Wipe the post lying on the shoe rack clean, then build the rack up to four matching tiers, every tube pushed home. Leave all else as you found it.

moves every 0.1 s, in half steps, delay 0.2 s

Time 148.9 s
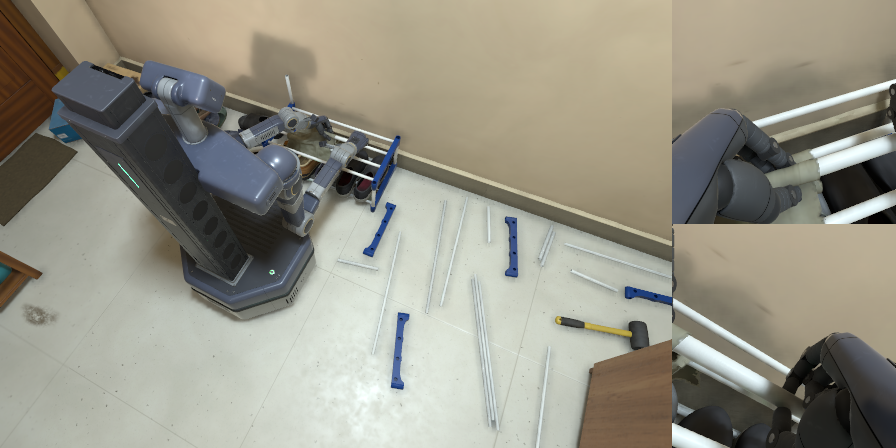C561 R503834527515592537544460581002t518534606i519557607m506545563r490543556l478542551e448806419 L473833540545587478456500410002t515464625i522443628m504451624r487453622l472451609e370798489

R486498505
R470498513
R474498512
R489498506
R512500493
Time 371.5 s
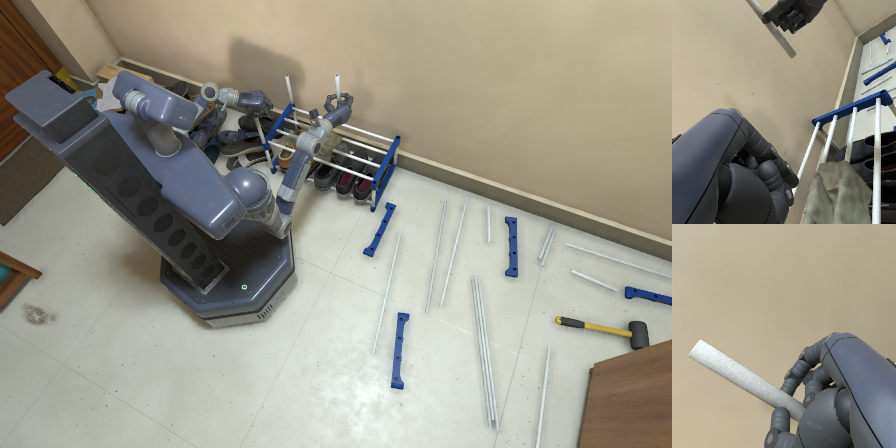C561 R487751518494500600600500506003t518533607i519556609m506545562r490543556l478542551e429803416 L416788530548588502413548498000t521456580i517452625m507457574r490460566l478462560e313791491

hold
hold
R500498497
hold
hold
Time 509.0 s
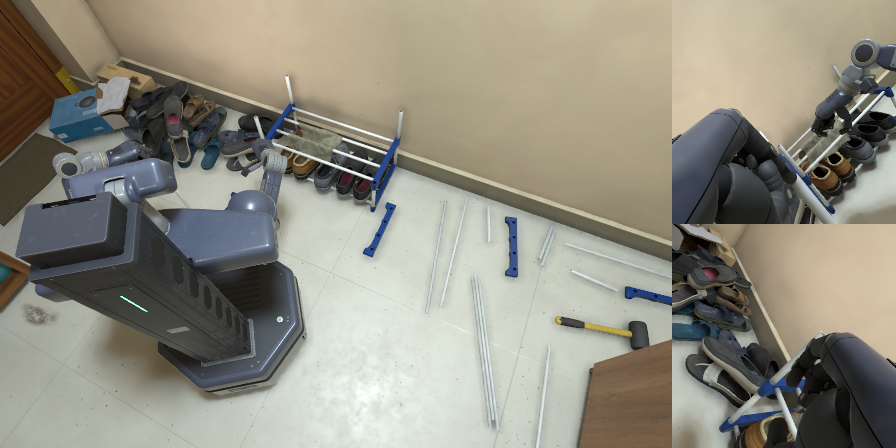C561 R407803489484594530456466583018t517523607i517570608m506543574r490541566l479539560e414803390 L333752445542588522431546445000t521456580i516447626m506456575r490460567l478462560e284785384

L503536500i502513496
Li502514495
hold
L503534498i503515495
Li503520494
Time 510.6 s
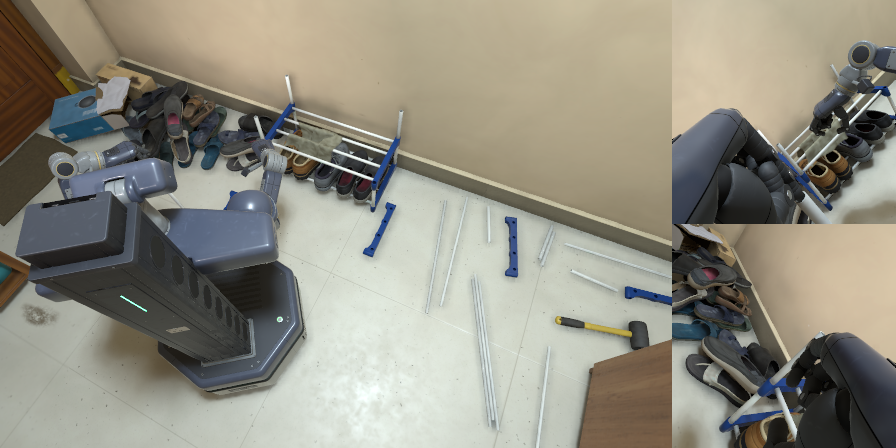C561 R407803489484594530456466583018t517523607i517570608m506543574r490541566l479539560e414803390 L332750444541589520430545444000t521457581i520466618m506456575r490460567l478462560e282784385

L500520497i502507496
L500524497i500499501
L499526498i500502499
L499530498i500498501
L500532500
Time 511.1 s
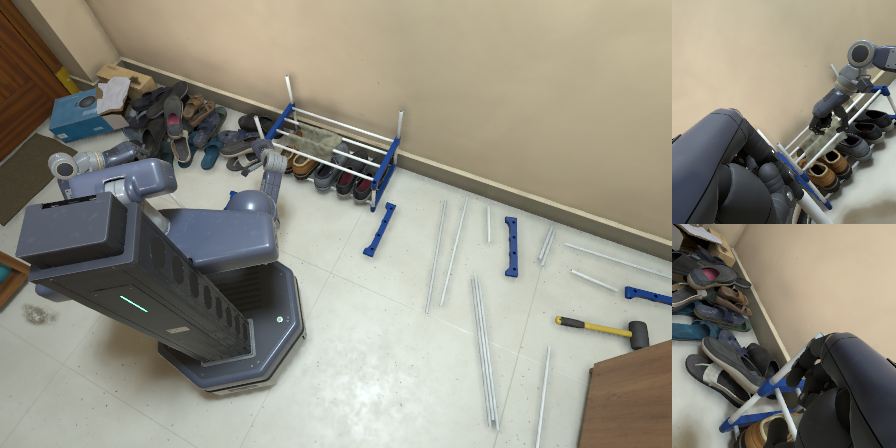C561 R407803489484594530456466583018t517523607i517570608m506543574r490541566l479539560e414803390 L332751443541589521430545444000t521458581i519462620m506456575r490460567l478462560e282784384

L500534500i500502499
L502534499i499505498
L503536500
L503534500i501512496
Li502514495
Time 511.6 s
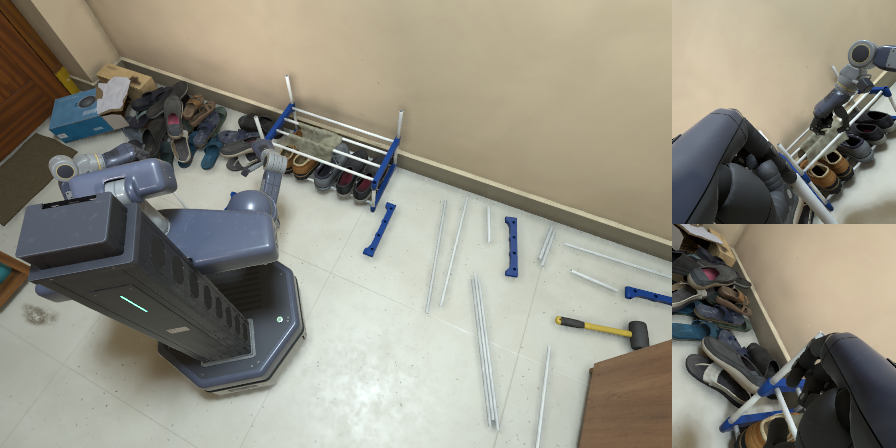C561 R407803489484594530456466583018t517523607i517570608m506543574r490541566l479539560e414803390 L331752443542588522431546445000t521456580i516446626m506456575r490460567l478462560e283785383

hold
Li503519494
Li504523492
Li504525492
L502522499i505526491
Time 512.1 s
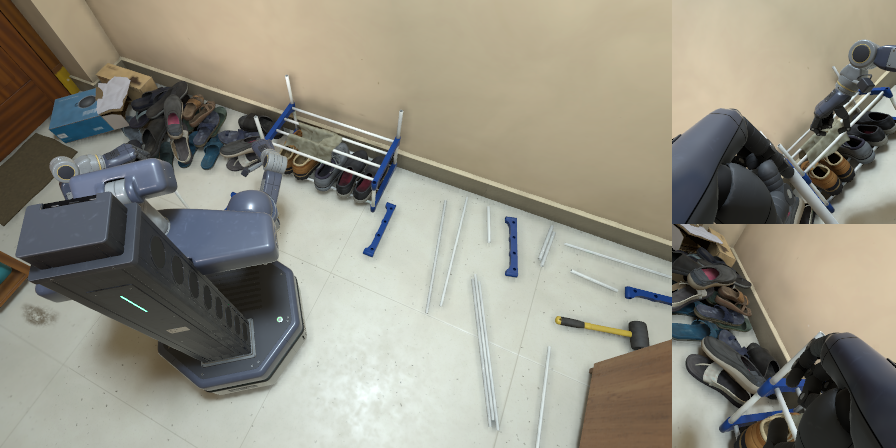C561 R407803489484594530456466583018t517523607i517570608m506543574r490541566l479539560e414803390 L331752443542588522431547445000t521456580i515440627m506456575r490460567l478462560e284786382

L503512500i503526490
L504506502i500521491
L502506503i503515493
L501508502i503512494
Li503511494
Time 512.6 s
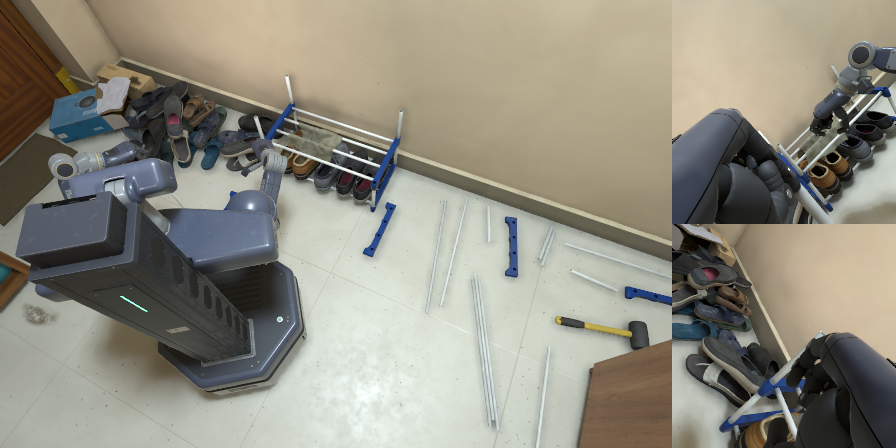C561 R407803489484594530456466583018t517523607i517570608m506543574r490541566l479539560e414803390 L332751443541589521430545445000t521456580i519460622m506456575r490460567l478462560e283784384

L502512499i503509495
L500516497i502507496
L500520497i501505497
L500524497i501503498
L499526498i500501499
L499530498i499500500
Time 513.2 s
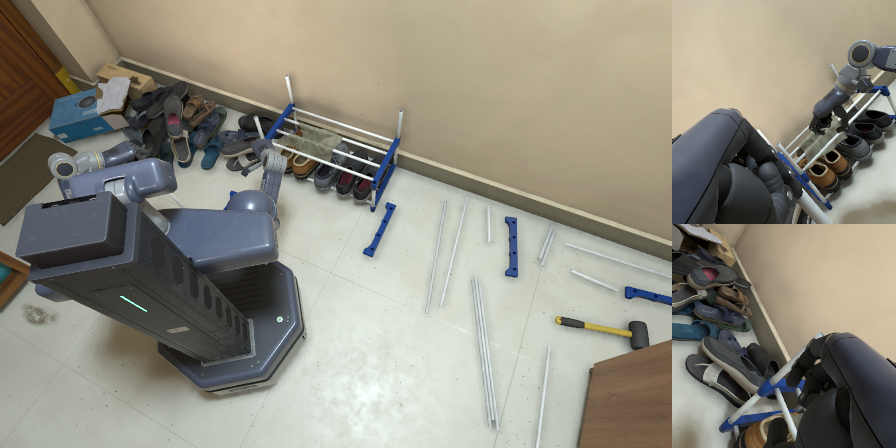C561 R407803489484594530456466583018t517523607i517570608m506543574r490541566l479539560e414803390 L332751443541589521430545444000t521457581i519463620m506456575r490460567l478462560e283784384

L500532500i499498501
L500534500i499500500
L500534500i500505498
L502534499
L503532500i502516495
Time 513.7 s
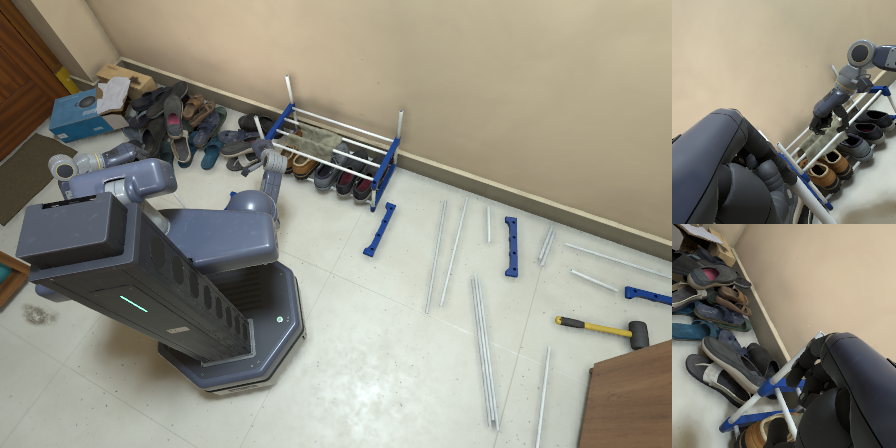C561 R407803489484594530456466583018t517523607i517570608m506543574r490541566l479539560e414803390 L331752443541589521430546445000t521456580i516446626m506456575r490460567l478462560e283785383

Li503520494
Li504522493
Li504524493
Li504525492
L504524499i504525491
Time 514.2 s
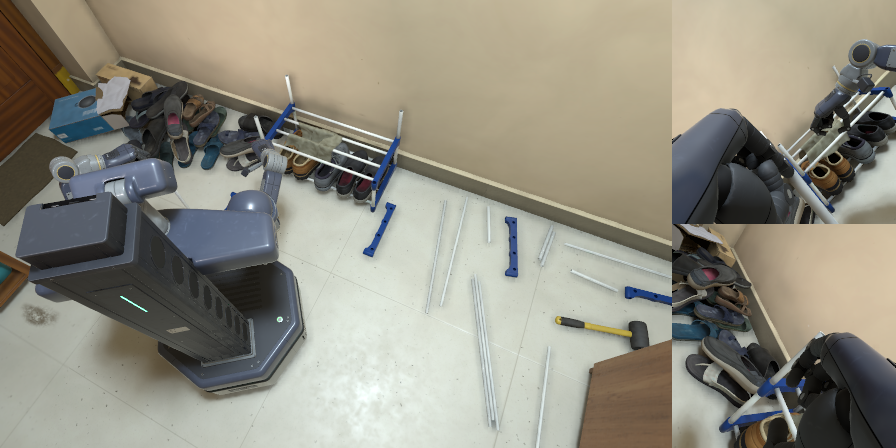C561 R407803489484594530456466583018t517523607i517570608m506543574r490541566l479539560e414803390 L331752443542588523431547445000t521456580i515440628m506456575r490460567l478462560e284786382

L509514498i502520493e493494500
L510510497i500520492
L507508500i502519492
L504508502i504515493
L503508500i503510495
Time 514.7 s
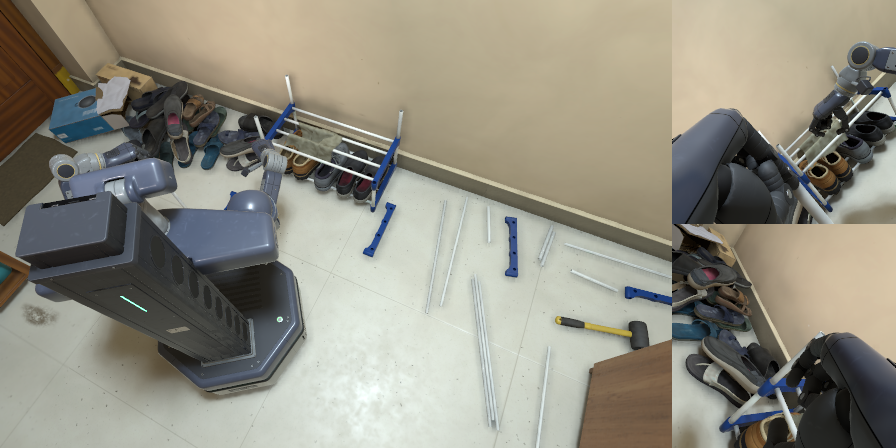C561 R407803489484594530456466583018t517523607i517570608m506543574r490541566l479539560e414803390 L332751443541589521430546445000t521457580i518457623m506456575r490460567l478462560e283784383

L502512499i502508496
L500516497
L499522496i501505497
L499526496i501505498
L500528497i500503499
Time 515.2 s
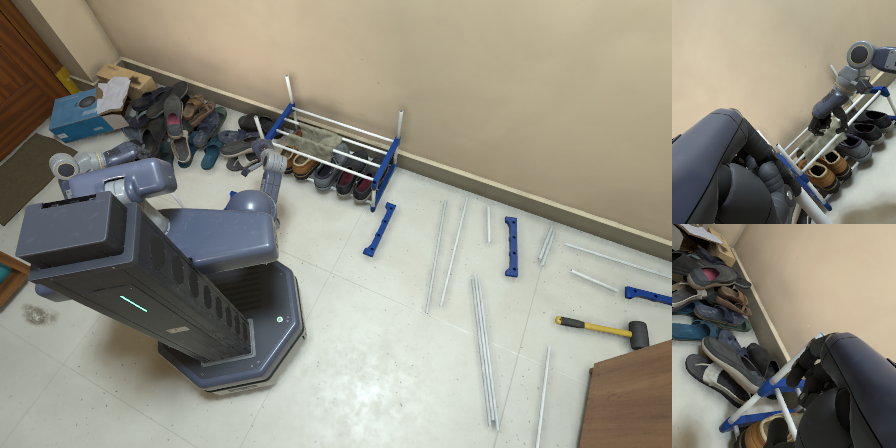C561 R407803489484594530456466583018t517523607i517570608m506543574r490541566l479539560e414803390 L333751443541589521430545444000t521457581i519461621m506456575r490460567l478462560e282784384

L502532499
L502532499
L502534499
L502536499
L502538499i501509496
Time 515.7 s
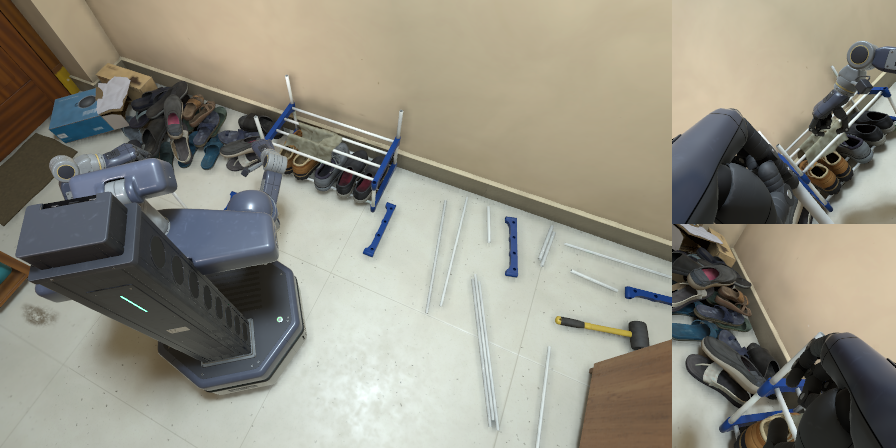C561 R407803489484594530456466583018t517523607i517570608m506543574r490541566l479539560e414803390 L332751442542588522431546445000t521457580i517454624m506456575r490460567l478462560e283785383

L503540500i501509497
hold
hold
L502534499i503520493
Li504522493
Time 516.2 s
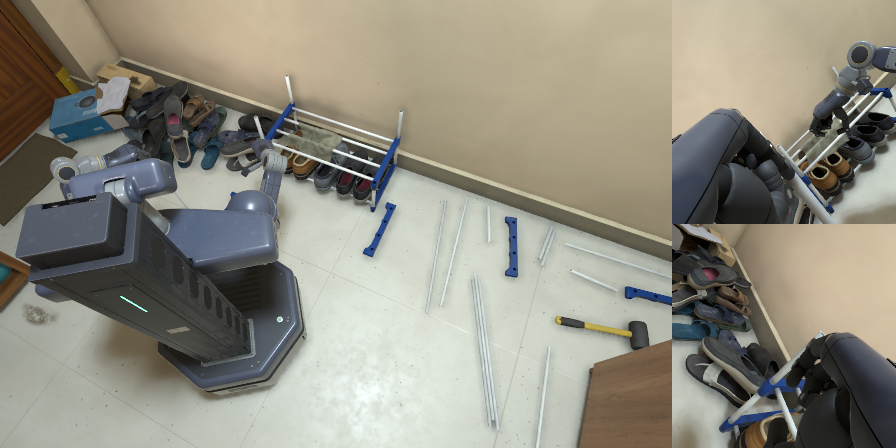C561 R407803489484594530456466583018t517523607i517570608m506543574r490541566l479539560e414803390 L332752442542588523431547445000t521456580i515442627m506456575r490460567l478462560e284786382

L501526504i504523492
L500514513i505526491
L500508513
L502506506i502520491
L502508503495500504500i504515493
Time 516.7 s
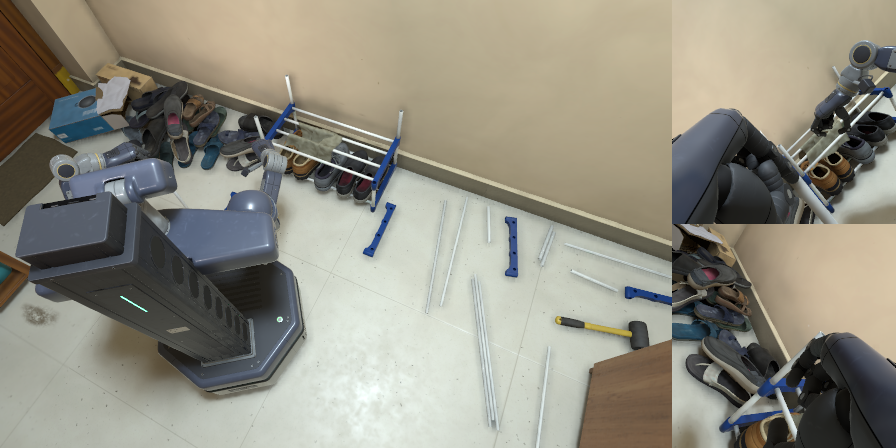C561 R407803489484594530456466583018t517523607i517570608m506543574r490541566l479539560e414803390 L332751444542588522431546445000t521456580i518452625m506456575r490460567l478462560e283785383

Li503511495
L502514499
L500518497i502507496
L499520496i501506497
L498524497i501506497
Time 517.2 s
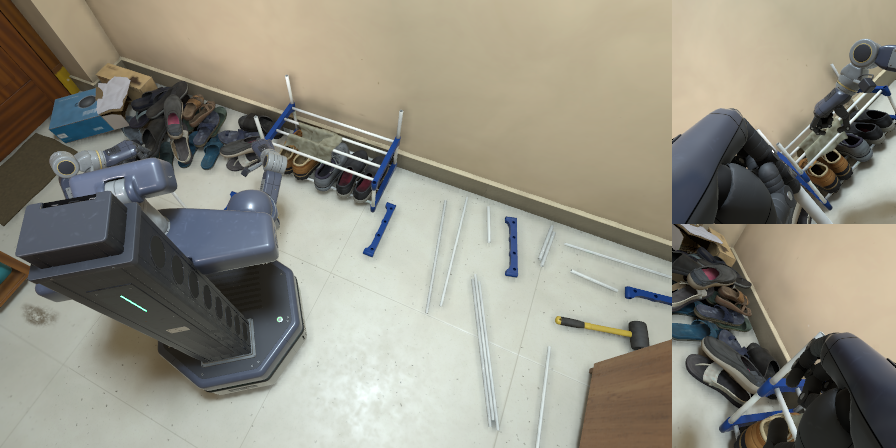C561 R407803489484594530456466583018t517523607i517570608m506543574r490541566l479539560e414803390 L332751445541589520430545444000t521458581i518459622m506456575r490460567l478462560e282783385

L499526498i501505498
L500530497i500508496
L500532497i497507497
L500534500i500510496
L500536500i502511495
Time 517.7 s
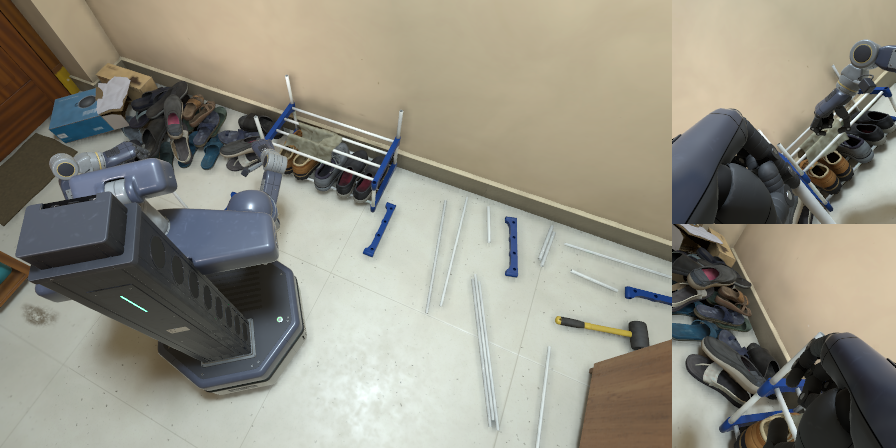C561 R407803489484594530456466583018t517523607i517570608m506543574r490541566l479539560e414803390 L332751444542588521431546444000t521457580i517452624m506456575r490460567l478462560e283784384

L502538499
L502538499i502515494
Li504521492
Li505525491
Li506527490
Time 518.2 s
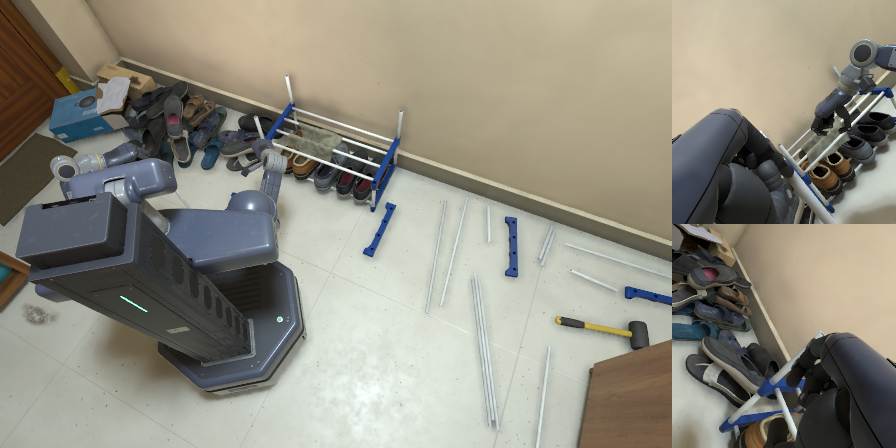C561 R407803489484594530456466583018t517523607i517570608m506543574r490541566l479539560e414803390 L332752444542588522431547445000t521456580i515439628m506456575r490460567l478462560e284786382

Li505528489
Li507529489
L502526499i507530488
L501514494i508531488
L502508493i508528488
L502508496i507522489
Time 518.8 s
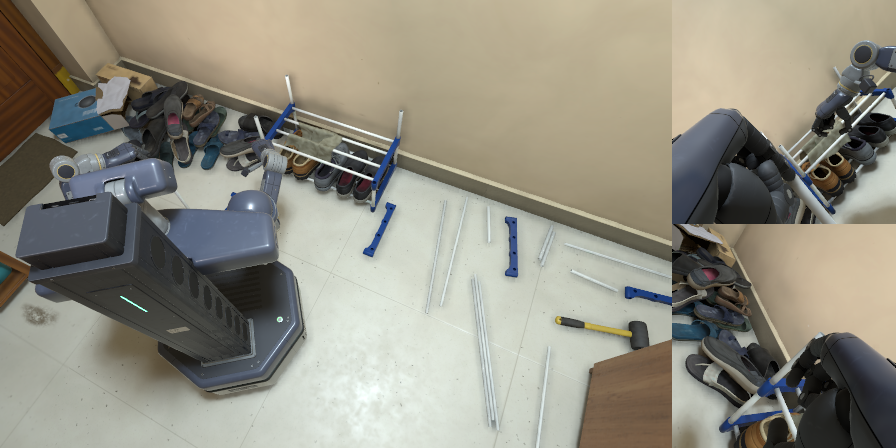C561 R407803489484594530456466583018t517523607i517570608m506543574r490541566l479539560e414803390 L331752444543588522431547445000t521456580i516447626m506456575r490460567l478462560e284786383

L501510502i506515491
L501512502
L502514499i504508496
L500518497i501501500
L500522497i501500501
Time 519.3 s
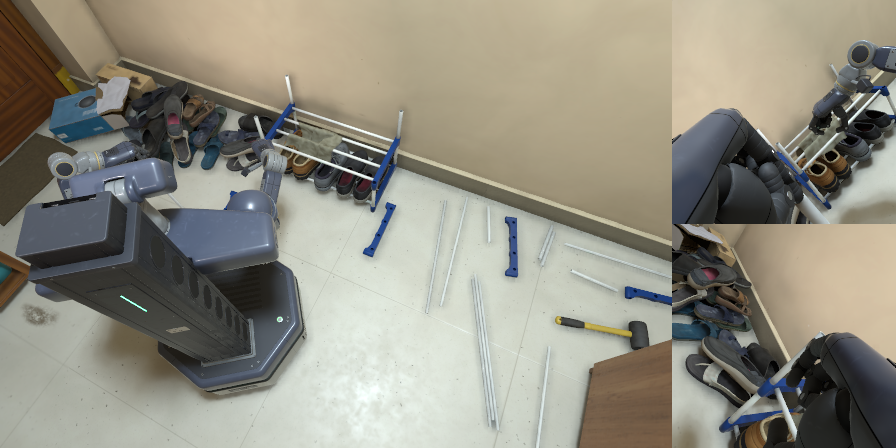C561 R407803489484594530456466583018t517523607i517570608m506543574r490541566l479539560e414803390 L331751443541589520430544444000t521457581i520468617m506456575r490460567l478462560e282783384

L500526497i501503499
L499528498i500503499
L499530498i501505498
L499532498i500505498
L500534500
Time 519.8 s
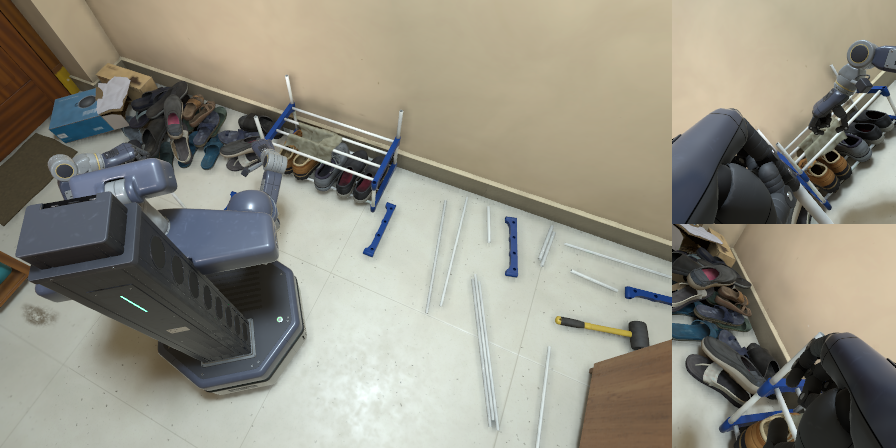C561 R407803489484594530456466583018t517523607i517570608m506543574r490541566l479539560e414803390 L331751442541589521431545444000t521457581i518455623m506456575r490460567l478462560e283784383

L503536500
L503538500
hold
L500536500i502516494
Li503517494
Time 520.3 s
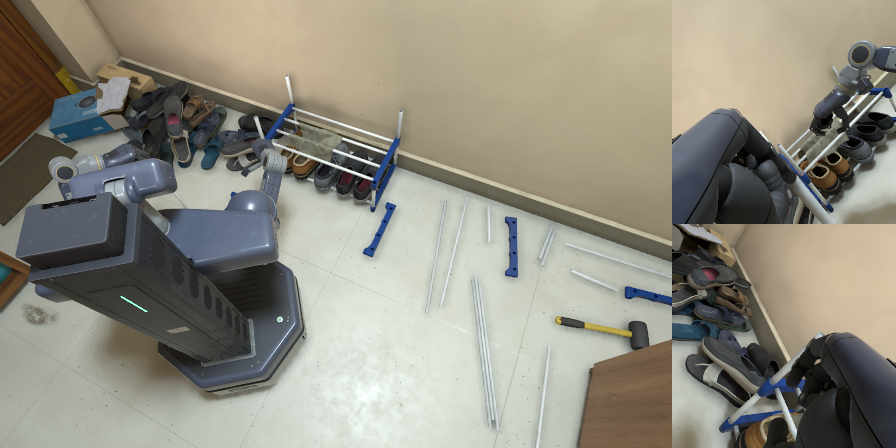C561 R407803489484594530456466583018t517523607i517570608m506543574r490541566l479539560e414803390 L331752442542588522431547445000t521456580i516446626m506456575r490460567l478462560e284786382

hold
Li503518494
L508528504i503519493
L516514511i503520493
L517506512i504521492
L512504509i504519492
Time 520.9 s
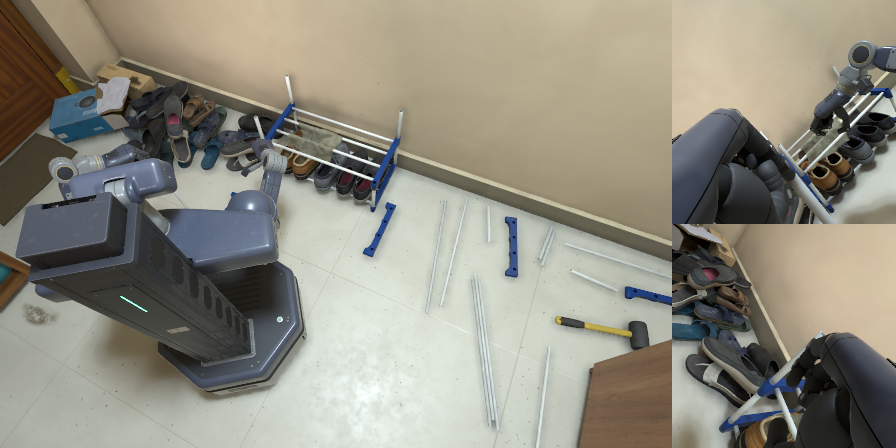C561 R407803489484594530456466583018t517523607i517570608m506543574r490541566l479539560e414803390 L331752443542588522431547445000t521456580i516444627m506456575r490460567l478462560e284786382

L505506504i505517492
Li503510495
L499512498i503507496
L500516497
L500522497i502505497
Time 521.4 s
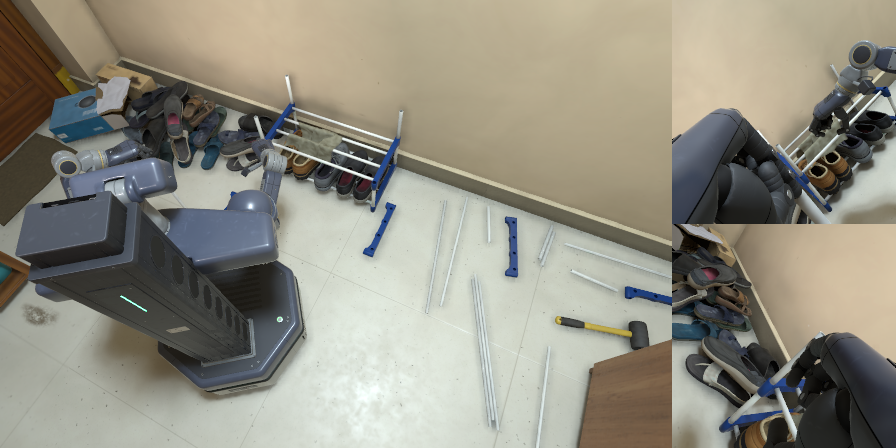C561 R407803489484594530456466583018t517523607i517570608m506543574r490541566l479539560e414803390 L334751445541589520430545444000t521457581i519463620m506456575r490460567l478462560e283783386

L499526498i501502499
L498528497i500500501
L499532498i499498501
L502534499i499499501
L502536499i499502499
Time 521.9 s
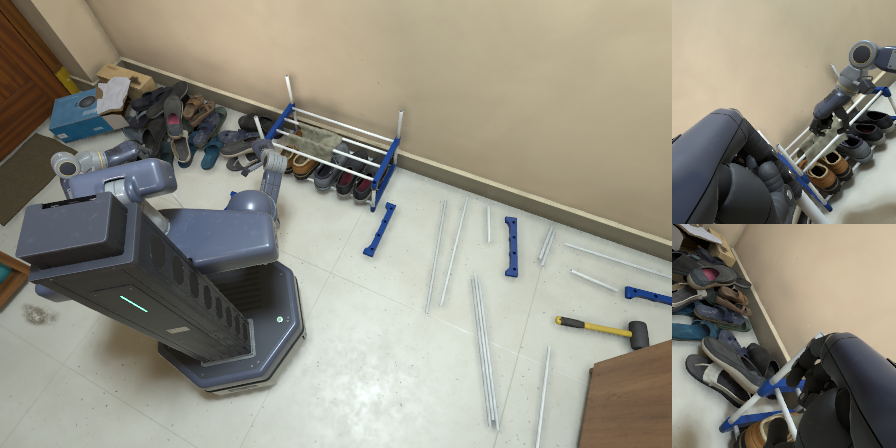C561 R407803489484594530456466583018t517523607i517570608m506543574r490541566l479539560e414803390 L333751444541589521430545444000t521457581i519463620m506456575r490460567l478462560e283784385

L502536499i500505498
L502536499
L503534500i500511497
Li501517495
Li502519495
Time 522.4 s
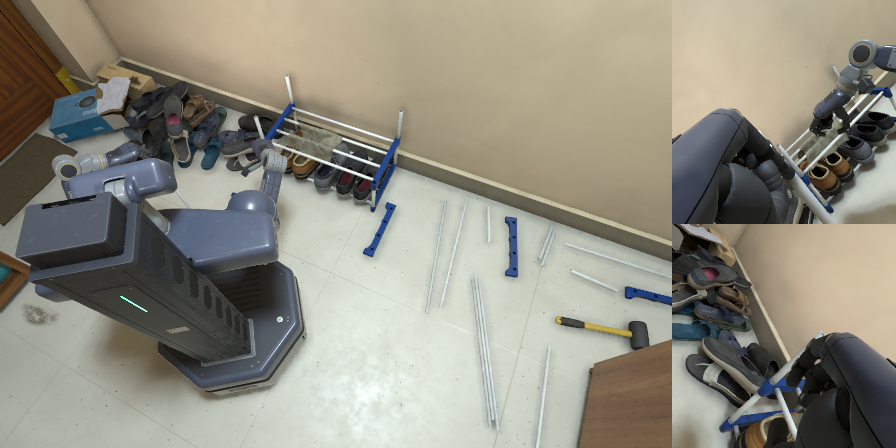C561 R407803489484594530456466583018t517523607i517570608m506543574r490541566l479539560e414803390 L333752444542588522431547445000t521456580i515440627m506456575r490460567l478462560e284786383

Li502521494
L502530499i503521494
L497524500i503522493
L489512498i504524492e489492498
L487506500i504523492
L494506502i505522491
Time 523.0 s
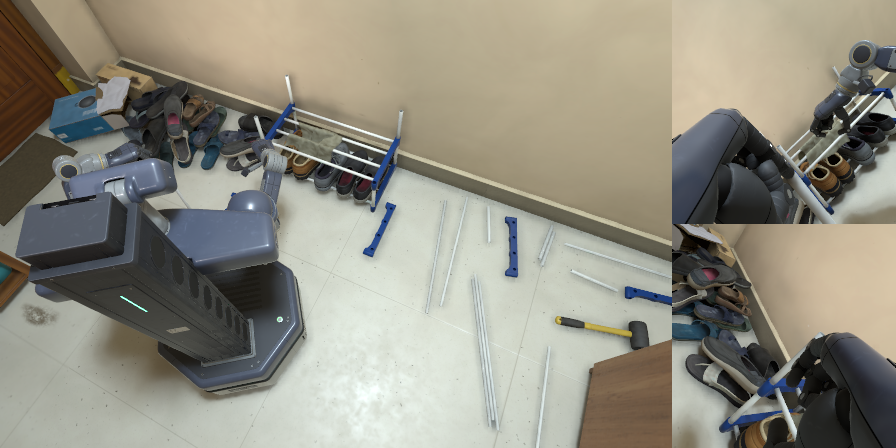C561 R407803489484594530456466583018t517523607i517570608m506543574r490541566l479539560e414803390 L333752444542588522431547445000t521456580i515442627m506456575r490460567l478462560e284786383

L501508502i505519491
Li504516492
L500514500
L499520498
L499522496i503510495
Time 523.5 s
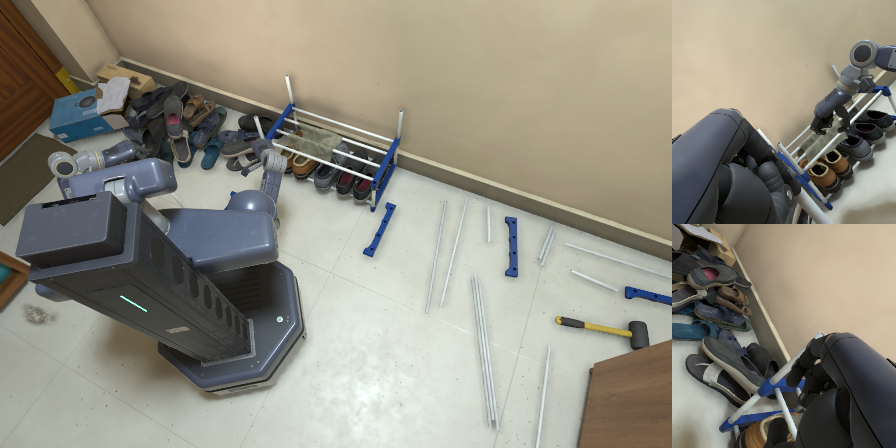C561 R407803489484594530456466583018t517523607i517570608m506543574r490541566l479539560e414803390 L331751444541589520430545444000t521457581i519462621m506456575r490460567l478462560e282783385

L499526496i503509495
L499530498i503509496
L499532498i502509496
L500534500i502509496
L500536500i502509496
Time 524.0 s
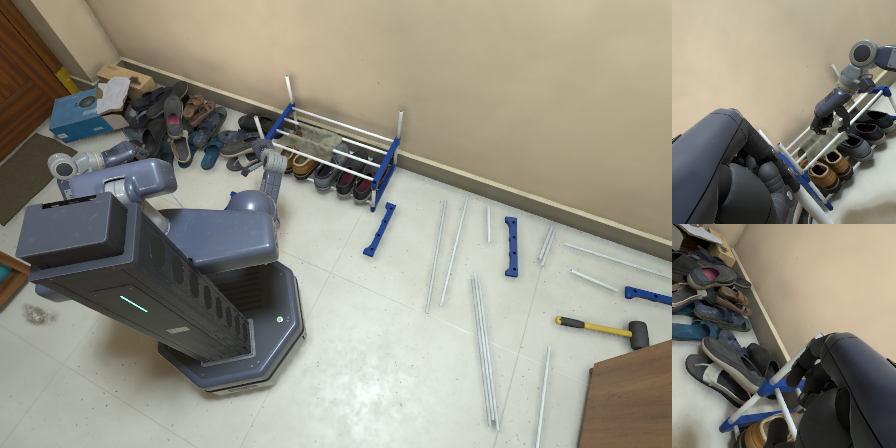C561 R407803489484594530456466583018t517523607i517570608m506543574r490541566l479539560e414803390 L331751444542589521431546444000t521457581i518457623m506456575r490460567l478462560e282784384

L500538500
L500542500i501509496
L501542502i501508496
Li500508496
hold
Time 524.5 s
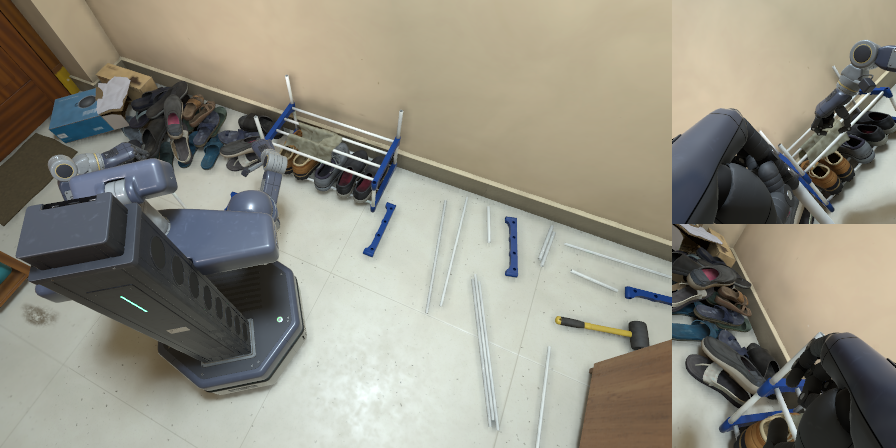C561 R407803489483594530456466583018t517523607i517570608m506543574r490541566l479539560e414803390 L331751443542588522431547445000t521457581i518454624m506456575r490460567l478462560e283785383

Li502516494
Li503521493
Li504524492
Li505528491
L503526498i505529491
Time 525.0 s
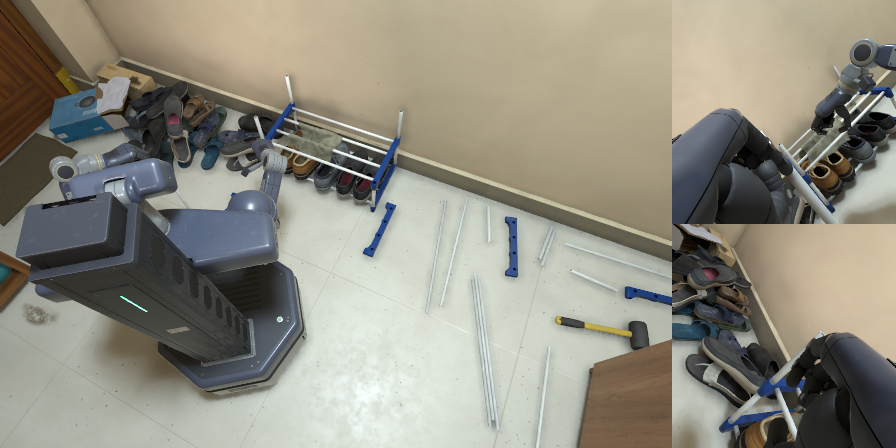C561 R407803489484594530456466583018t517523607i517570608m506543574r490541566l479539560e414803390 L331753444543588522431547445000t521456580i514436628m506456575r490460567l478462560e284786382

L508514494i506531490
L511506492i506530489
L509504496i506525490
L504508499i506518491
L503510500i506515491
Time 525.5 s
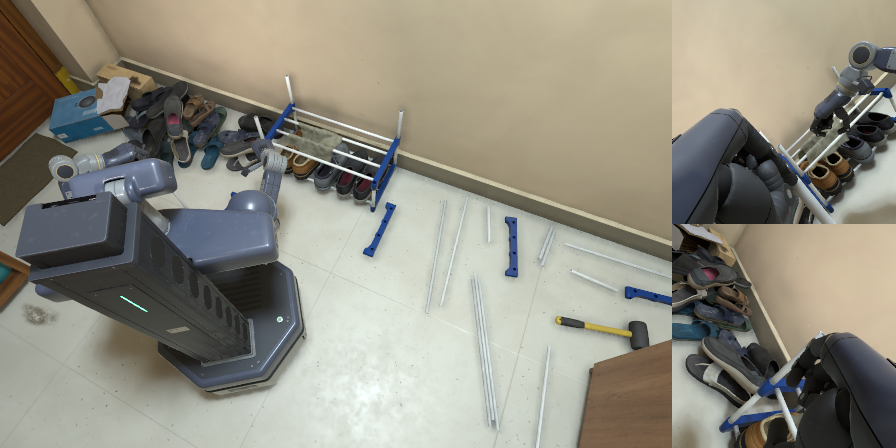C561 R407803489484594530456466583018t517523607i517570608m506543574r490541566l479539560e414803390 L332751443542588521431546445000t521456580i517454624m506456575r490460567l478462560e283785383

L502512499i505513493
L500516497i504509494
L499520498
L499524498i503507496
L499528498i502502499
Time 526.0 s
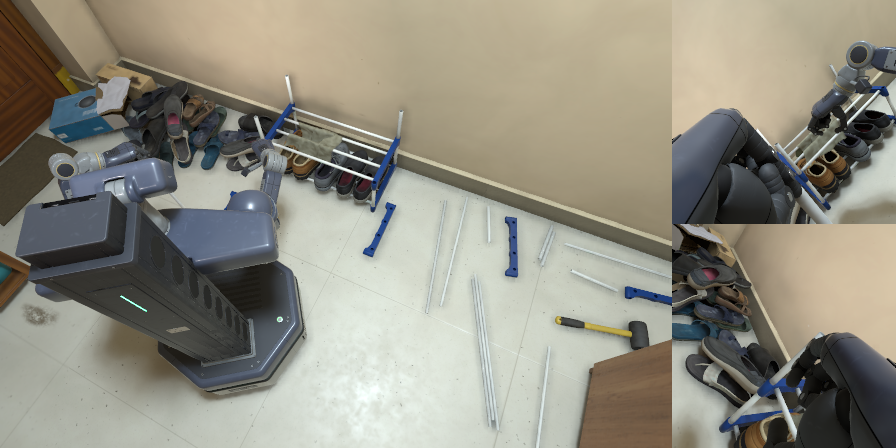C561 R407803489484594530456466583018t517523607i517570608m506543574r490541566l479539560e414803390 L332751442541589520430545444000t521458581i519463620m506456575r490460567l478462560e282784384

L500530497i501500501
L500534500i500499501
L500538500i500499501
L501540502i499499500
L503540500
